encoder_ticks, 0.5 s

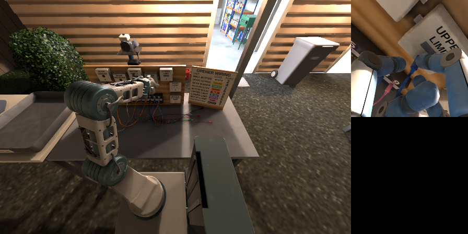R joints 28 84 14 109 -22 2 76, 117 -640 255, 6 -85 -52, -100 -7 0, 22, tips 0 -20 158, 27 0 158, 0 21 157, 24 0 99. Torso joints 577. Base. Head -90 48. Camera -60 83 727, 0 -67 -74, -100 0 0
2367,3003,2209,3283,1795,2066,2915,22,0,-20,158,27,0,158,0,21,157,24,0,99,577,0,0,2048,1024,2594

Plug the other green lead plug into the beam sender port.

2309,3116,2030,3415,1844,2175,2951,21,0,-21,158,26,0,158,0,20,157,23,0,99,577,0,0,2048,1025,2594
